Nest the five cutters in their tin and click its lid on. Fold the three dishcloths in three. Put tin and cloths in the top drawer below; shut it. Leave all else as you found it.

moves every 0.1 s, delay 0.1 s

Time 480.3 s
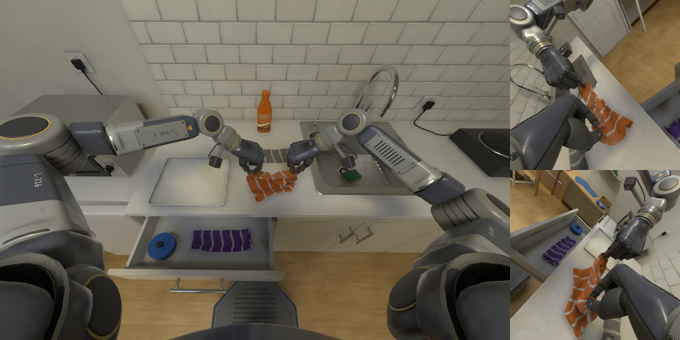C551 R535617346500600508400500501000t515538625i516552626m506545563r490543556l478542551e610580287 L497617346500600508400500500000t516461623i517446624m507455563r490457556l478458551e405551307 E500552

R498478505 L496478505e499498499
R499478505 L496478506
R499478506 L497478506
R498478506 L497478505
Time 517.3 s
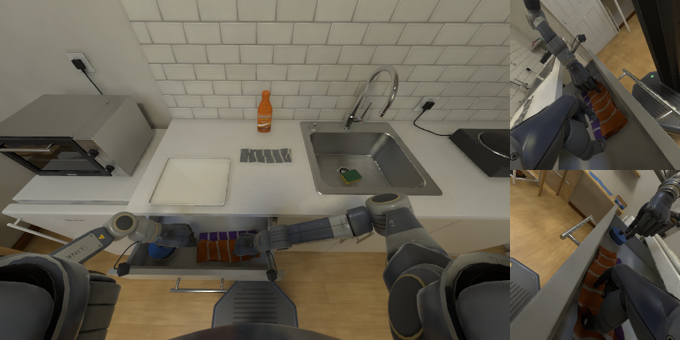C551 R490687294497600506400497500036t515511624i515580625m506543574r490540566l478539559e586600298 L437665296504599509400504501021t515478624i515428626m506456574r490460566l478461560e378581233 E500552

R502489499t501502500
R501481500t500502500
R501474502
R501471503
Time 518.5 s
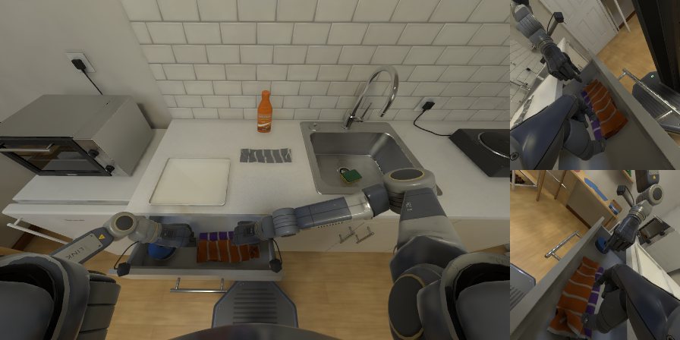C551 R491662296497600506400497501034t515513624i515580625m506543574r490540566l478539559e590584305 L437665296504599509400504501021t515478624i515428626m506456574r490460566l478461560e378581233 E500552

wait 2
R501492499t500505500i500495500 L501491500
R501483500501500500500 L502482501
R502472501t500505500i500495500 L503471502e496487498
R503462502502500500500t500504500i500496500 L504461502
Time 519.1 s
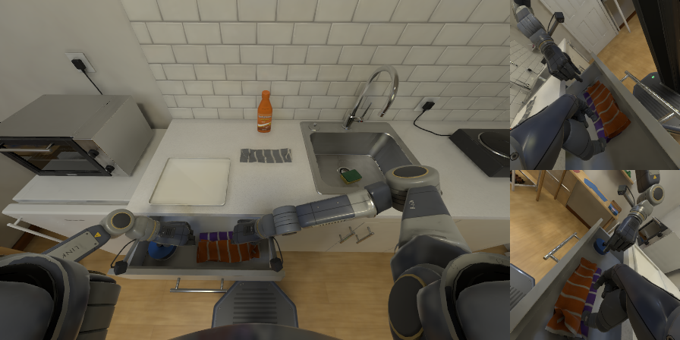C551 R491657297497600507400497501028t515517624i515576625m506543574r490540566l478539559e591582305 L437659296504599509400504500021t515478624i515428626m506456574r490460566l478461560e377579233 E500552

R503458502t500504500 L504457502
R504459503502500500500t500502500 L505458503
R506463508502500500500t500508499i501492499m500500498r500500499l501500499 L508461508501500500500
R509468515502500500500t500503500i500497500m500501500r499500500l501500500 L511464514
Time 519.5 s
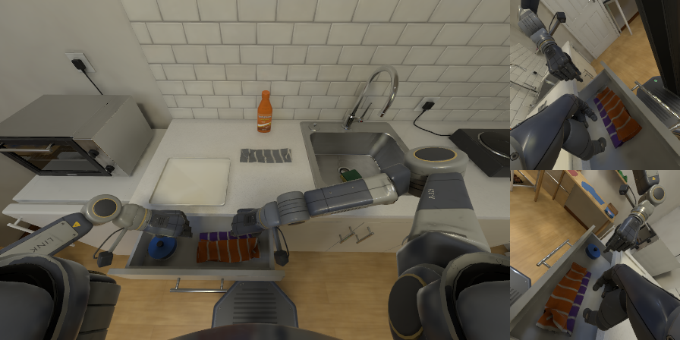C551 R492639299497599510400497500022t516521624i515572625m506543574r490540566l478539559e594569308 L439641298504599510400504500021t515478624i515428626m506456574r490460566l478461560e375569233 E500552

R513472522502500500500t500510498i501491498m500500498r500500498l500500499e508454496 L514470520501500500500e496491523
R516476528502500500500t499497501i499504501m500500501r500500501l500500501e509454492 L517475526502500500500e498496531
R517479531502500500500e510463489 L519478530503500500500
R517479531502500500500i499506501 L520478531503500499500
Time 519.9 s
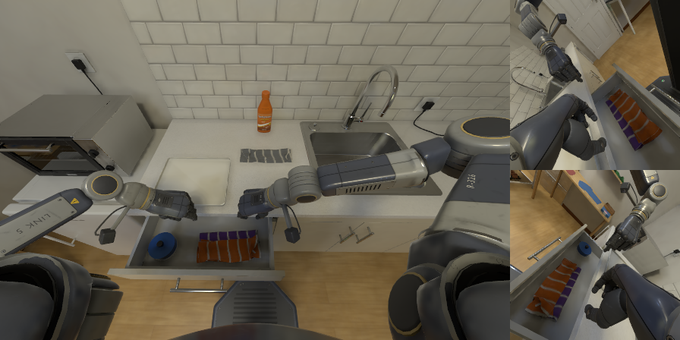C551 R498627310497599513400497500015t515525624i516568625m506543573r490540565l479539559e597550306 L445628309504599512400504501021t515478624i515428626m506456574r490460566l478461560e373564243 E500552

R518479531503500500500 L520478531503500499500
R518479530 L520478531503499500500
R518479530502500500500 L520479531503499500500
R518479531503500500500 L520479531503500500500
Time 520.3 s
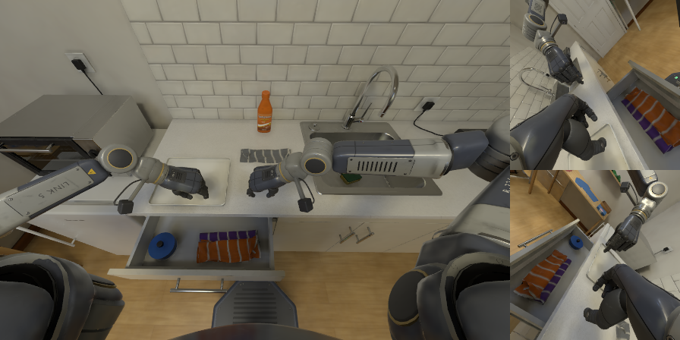C551 R505619323497599516400497500021t515522625i515572625m506544574r490540566l479539560e604545299 L453620322504599516400504500021t515478624i515428626m506456574r490460566l478461560e374560260 E500552

R518481532503500500500e507506493 L520480532503500500500
R518484533502500500500e506506495 L519482533503500500500
R517487534502500500500e502507499 L519485534503500500500
R517489535502500500500e501510501 L519488535
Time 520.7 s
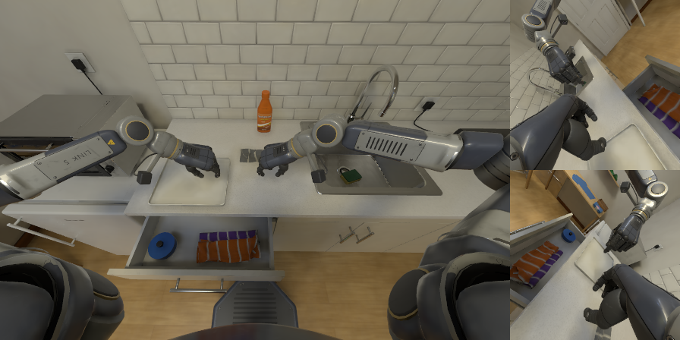C551 R512610338497598520400497500021t515522625i515572625m506544574r490540566l479539560e608547295 L461611337504598519400504501021t515478624i515428626m506456574r490460566l478461560e379556276 E500552

R518491535502500500500e499511503 L518490536502500500500
R518492536502500500500e496507505 L518492537503500500500
R518492536503501500500 L519492537503500500500
R518492536 L519491536503500500500
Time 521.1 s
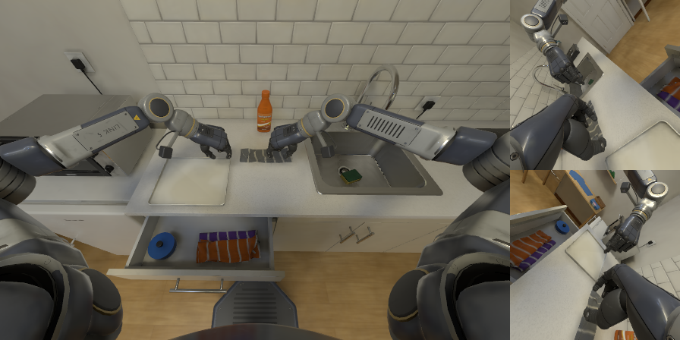C551 R521605356496597523400496500021t515522625i515572625m506544574r490540566l479539560e607550296 L471605356504597522400504501021t515478624i515428626m506456574r490460566l478461560e387554290 E500552

R518492535502500500500 L518491536503499500500
R517492535502500500500e488503512 L518492536
R517492536503500499500e486500513 L518492537503500500500
R517492536 L518492537
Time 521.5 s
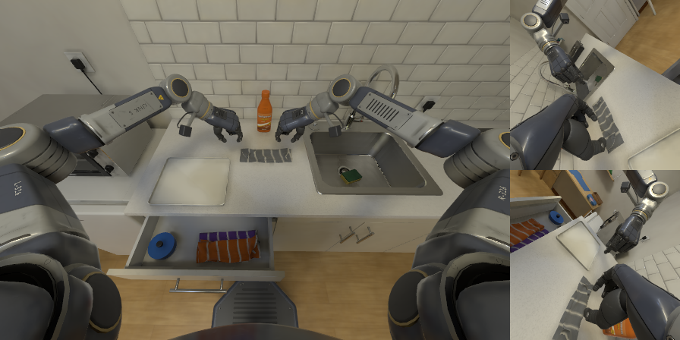C551 R529602373496597526400496500021t515522625i515572625m506544574r490540566l479539560e604554300 L479602373504597525400504500021t515478624i515428626m506456574r490460566l478461560e399554303 E500552

R518493535502500500500 L518492536503500500500
R517492534502500500500e479500516 L517492534e520501513
R513494526502501499500e481497514 L513494526502500500500e532503515
R508494517502500500500e485499510 L509495518
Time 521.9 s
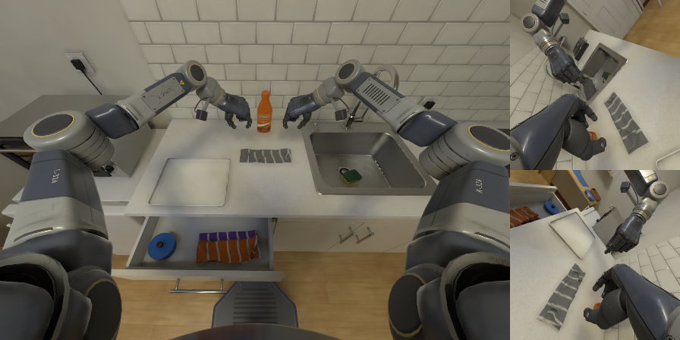C551 R537599389497596528400496500021t515522625i515572625m506544574r490540566l479539560e596555306 L486599388504596529400504500021t515478624i515428626m506456574r490460566l478461560e414553312 E500552

R503497507 L505497507501500500500
R501499500
R499499498
hold
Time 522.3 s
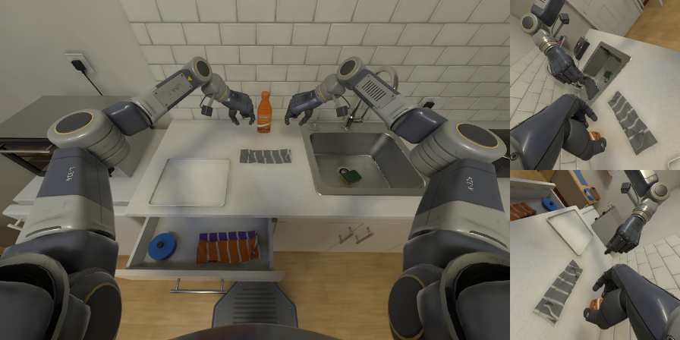C551 R538600392496596529400496500021t515522625i515572625m506544574r490540566l479539560e592555308 L489599392504596529400504501021t515478624i515428626m506456574r490460566l478461560e420554315 E500552

L499499499
hold
hold
R499499498
R498499498
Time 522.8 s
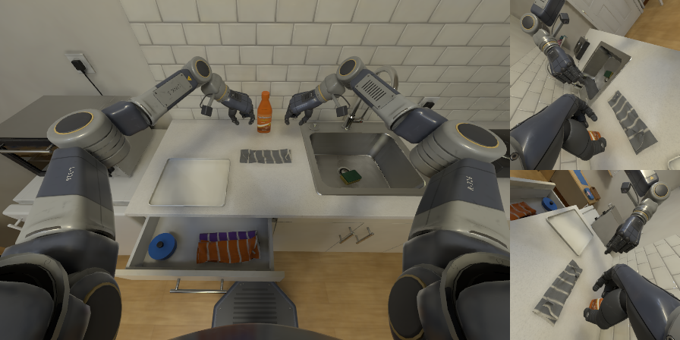C551 R538600392496596529400496500021t515522625i515572625m506544574r490540566l479539560e592555308 L488599392504596529400504501021t515478624i515428626m506456574r490460566l478461560e420554315 E500552

hold
hold
hold
R500501498e497501502 L500501499e504504501
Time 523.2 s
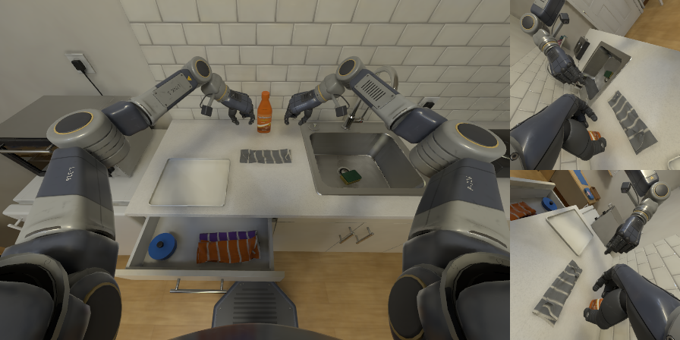C551 R538600392496596529400496500021t515522625i515572625m506544574r490540566l479539560e592555309 L488599392504596529400504501021t515478624i515428626m506456574r490460566l478461560e420554315 E500552

R500505498e497506502 L500505499e503509500
R500510499e497513501 L500510498e503513501
R499516499e497517502 L500516498e503517500
R499522498e497523502 L499522498e503523501
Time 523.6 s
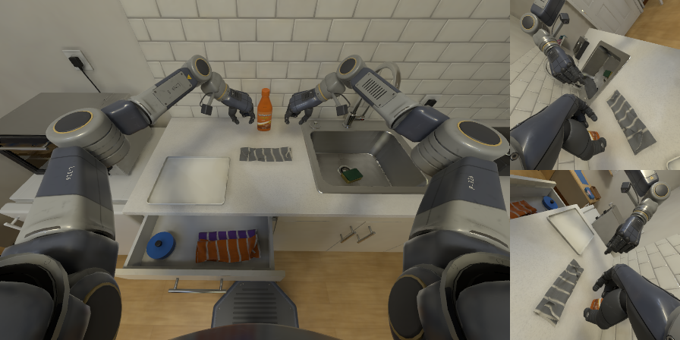C551 R538599392496596529400496500021t515522625i515572625m506544574r490540566l479539560e592553309 L488599392504596529400504501021t515478624i515428626m506456574r490460566l478461560e420553315 E500552

R500525499e497526502 L499525499e503526501
R500527498e497526502 L500527499e503527501
R499523498e497524502 L500523498e503525501
R500521498e497523502 L500521498e502523500
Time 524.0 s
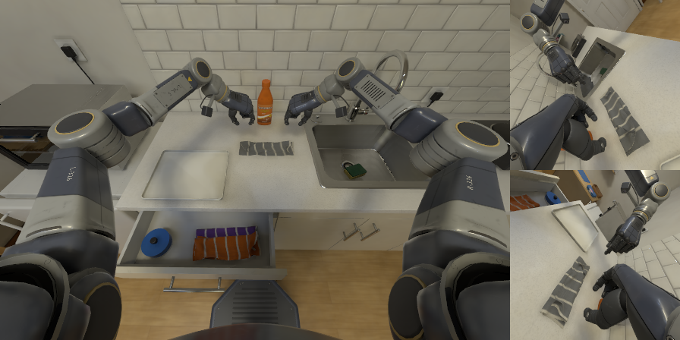C551 R538600392496596529400496500021t515522625i515572625m506544574r490540566l479539560e592554308 L488600392504596529400504501021t515478624i515428626m506456574r490460566l478461560e420553315 E500552

R500520498e497523502 L499520498e503522501
R500521498e497523502 L499521498e503523501
R499521499e496523502 L500521499e503524501
R499519499e497521502 L500520499e504521501
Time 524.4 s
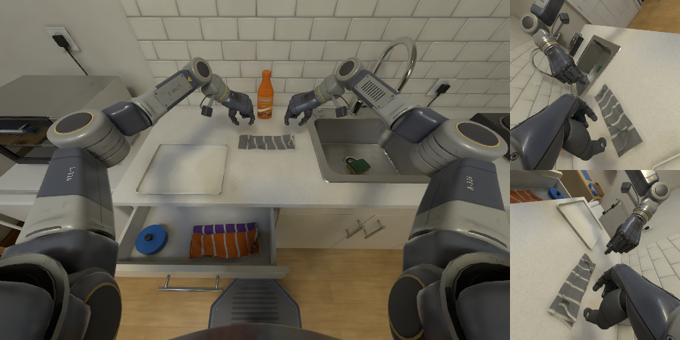C551 R538600392496596529400496500021t515522625i515572625m506544574r490540566l479539560e593555309 L488600392504595529400504501021t515478624i515428626m506456574r490460566l478461560e420554315 E500552

R499521498e497522502 L500521499e503522501
R500518498e498520502 L499518498e502521500
R500517499e497519502 L500518498e503519500
R500518499e497521501 L499519499e503521501
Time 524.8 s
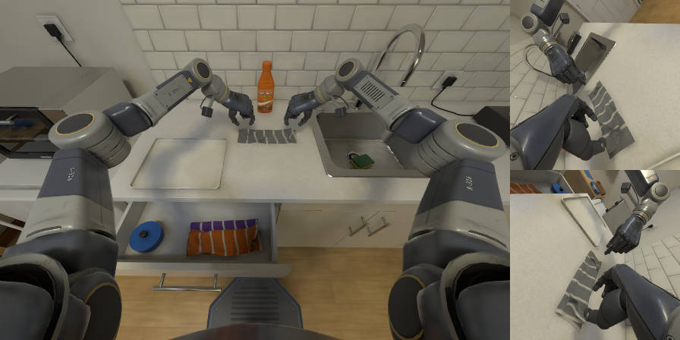C551 R538600392496596529400496500021t515522625i515572625m506544574r490540566l479539560e592554309 L488600392504596529400504501021t515478624i515428626m506456574r490460566l478461560e420554315 E500552

R499519498e497522501 L500518499e503522501
R499515498e497519502 L500515498e503519501
R500509499e497512502 L500509498e504513502
Re496505503
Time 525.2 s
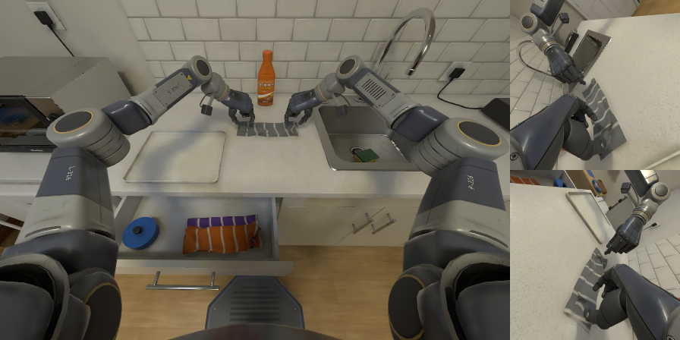C551 R538599392496596529400496500021t515522625i515572625m506544574r490540566l479539560e592553309 L488599392504596529400504501021t515478624i515428626m506456574r490460566l478461560e420553315 E500552

hold
hold
hold
hold
R500502503 L499502504
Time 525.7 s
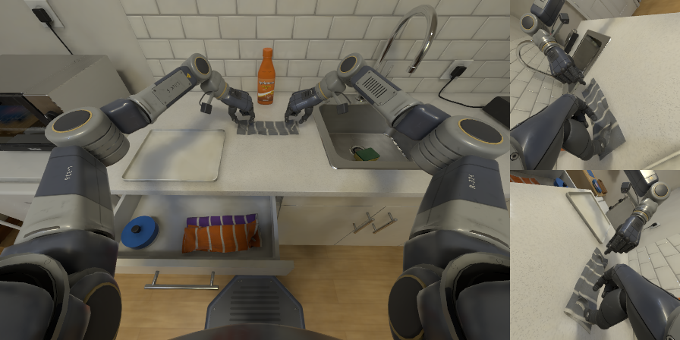C551 R538598392496596529400496500021t515522625i515572625m506544574r490540566l479539560e592553309 L488598392504595529400504501021t515478624i515428626m506456574r490460566l478461560e420553315 E500552

R500503508 L499503509
R500505515 L500506516
R500507520 L500508520
R500506517 L499507517
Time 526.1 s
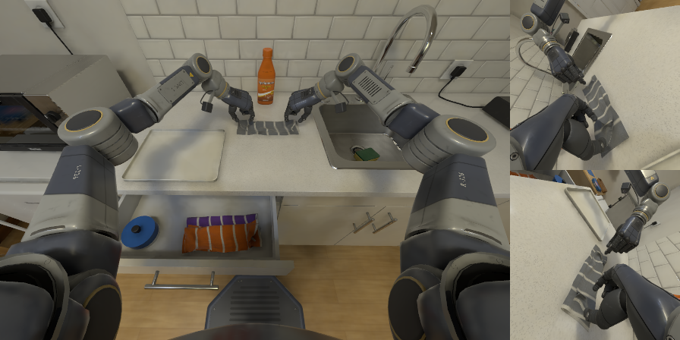C551 R538599397496596529400496500021t515522625i515572625m506544574r490540566l479539560e587555312 L488599397504596529400504501021t515478624i515428626m506456574r490460566l478461560e426554317 E500552

R500504510501501499500 L499503511
R500501503 L500500503
L500499498
hold
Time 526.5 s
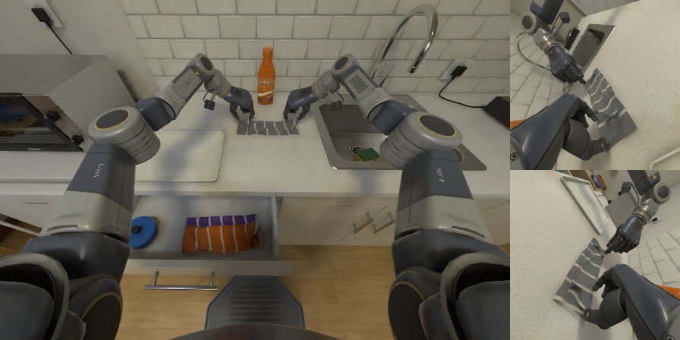C551 R538601402497595530400497501021t515522625i515572625m506544574r490540566l479539560e580556315 L488601403504596529400504501021t515478624i515428626m506456574r490460566l478461560e435555319 E500552

hold
hold
hold
hold
R499499497 L499500497
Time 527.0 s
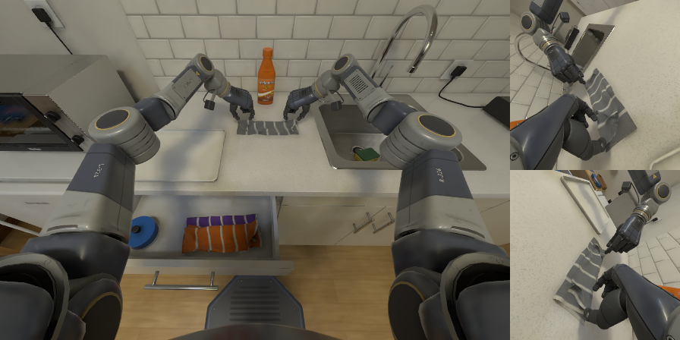C551 R538601402497595530400497501021t515522625i515572625m506544574r490540566l479539560e580556315 L488601403504596529400504501021t515478624i515428626m506456574r490460566l478461560e435555319 E500552

hold
L499499497
hold
hold
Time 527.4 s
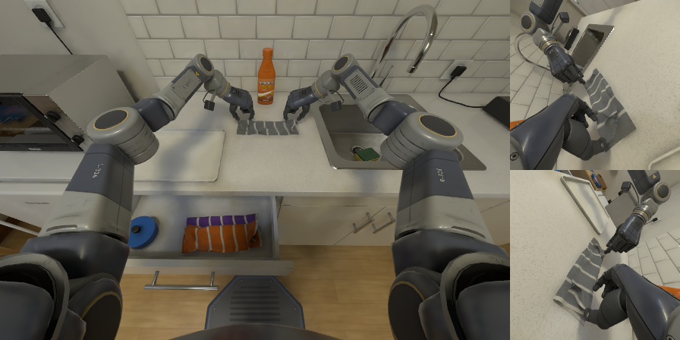C551 R538601402497595530400497501021t515522625i515572625m506544574r490540566l479539560e580556315 L488601402504596529400504501021t515478624i515428626m506456574r490460566l478461560e434555319 E500552

R500504498 L499504498
R500508498 L499508498
R500510498 L499510498
R500510498 L499510498
